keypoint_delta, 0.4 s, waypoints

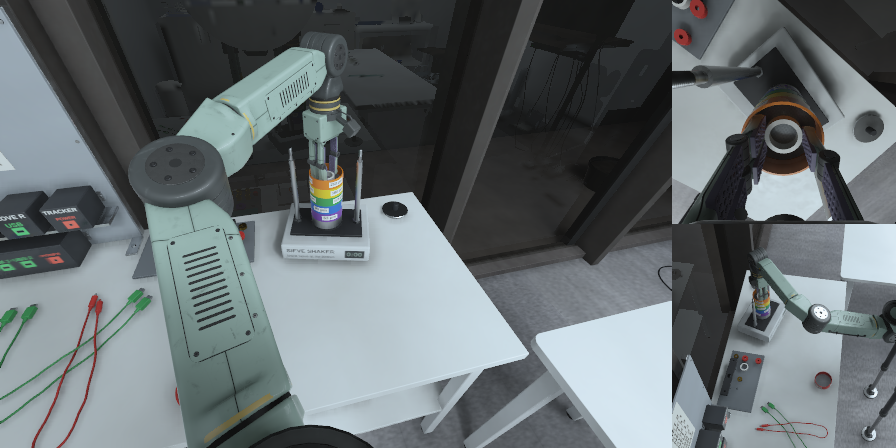R -23 371 604, 0 100 0, 65 0 76, 38. Base. Head -12 42. Camera 1355, 0 67 74, 100 0 0

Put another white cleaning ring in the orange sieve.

R500500499491500490510499514 B500500500 E502500
